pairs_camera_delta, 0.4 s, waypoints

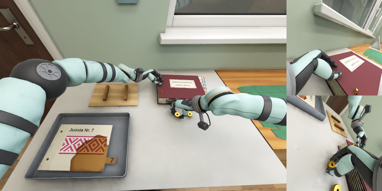R 155 87 505, -1 64 77, -73 -53 43, 20, tips 13 21 105, 18 55 106, 3 54 106. L 92 -72 570, 81 56 19, -36 72 -60, 6, tips 14 -26 104, 13 -52 105, 6 -37 63. Base. Head -2 31. Camera 454, 1 -64 -76

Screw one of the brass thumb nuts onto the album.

R: position x=+0 y=+0 z=+1 rotation rx=+0.0 ry=-0.1 rz=+0.0 grip=-17 thumb thumb_x=+1 thumb_y=+16 thumb_z=-5 index index_x=+0 index_y=-10 index_z=-3 middle middle_x=+0 middle_y=-5 middle_z=-2 | L: position x=+0 y=+4 z=+5 rotation rx=+0.0 ry=-0.3 rz=+0.4 grip=-1 thumb thumb_x=-1 thumb_y=-1 thumb_z=+0 index index_x=+0 index_y=+0 index_z=+1 middle middle_x=+0 middle_y=+0 middle_z=-2 | base forward=+0 left=+0 turn_left=+0.0
